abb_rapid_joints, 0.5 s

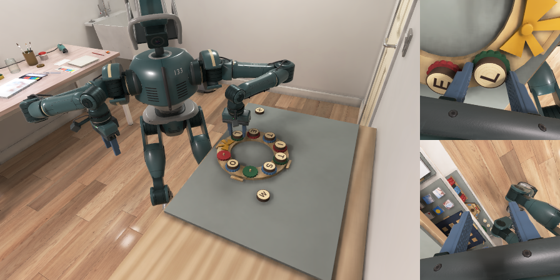R joints 98 58 -78 119 -76 105 -60, 373 -233 156, 0 0 -100, -84 -54 0, 54. L joints 86 71 -85 137 -86 99 -145, 287 267 50, -11 8 -99, -52 -85 -1, 49. Torso joints 258. Base. Camera 1196 -4 760, -78 13 -62, 21 97 -7
T_ROB_R: MoveAbsJ [98.5,58.4,-77.6,119.3,-75.9,104.6,-59.6], vmax, fine, tool0;
T_ROB_R: g_MoveTo 53.9;
T_ROB_L: MoveAbsJ [86.2,71.3,-85.0,137.0,-85.7,98.5,-145.5], vmax, fine, tool0;
T_ROB_L: g_MoveTo 48.9;
Set_torso [257.9];
Set_base [0.0,0.0,0.0];

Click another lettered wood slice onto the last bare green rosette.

T_ROB_L: MoveAbsJ [88.0,71.7,-83.1,137.1,-82.8,100.2,-145.0], vmax, fine, tool0;
T_ROB_L: g_MoveTo 54.7;
Set_base [0.0,-0.1,0.0];
